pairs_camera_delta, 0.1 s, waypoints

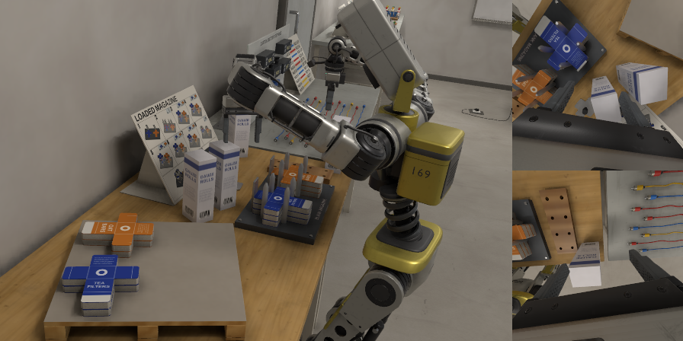R 268 -251 1928, -9 91 40, 14 -39 91, 110. L -42 -93 1512, -6 96 28, -97 2 -26, 82. Base. Camera 771, 9 -91 -40

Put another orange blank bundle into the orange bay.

R: position x=+0 y=+0 z=-1 rotation rx=+0.0 ry=+0.0 rz=+0.0 grip=-1 | L: position x=-50 y=+24 z=-63 rotation rx=-0.5 ry=+20.1 rz=+9.1 | base forward=+0 left=+0 turn_left=+0.0
